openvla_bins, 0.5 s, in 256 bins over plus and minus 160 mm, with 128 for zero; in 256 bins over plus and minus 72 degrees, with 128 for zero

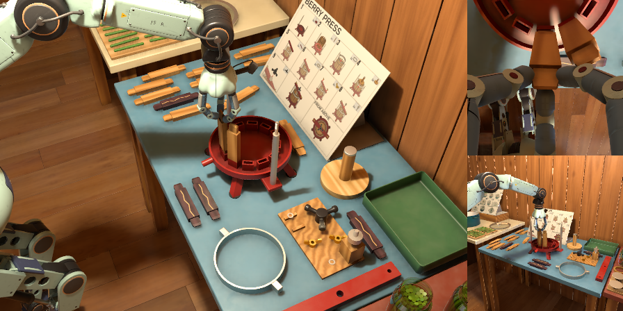R -35 -102 1348, 1 68 73, -9 73 -67, 16, tips 0 -19 146, 16 10 146, -8 5 142. Base. Camera 1136, -1 -68 -73

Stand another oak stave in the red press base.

132 135 137 128 128 128 2 128 122 130 132 136 131 128 128 128 128 128 128
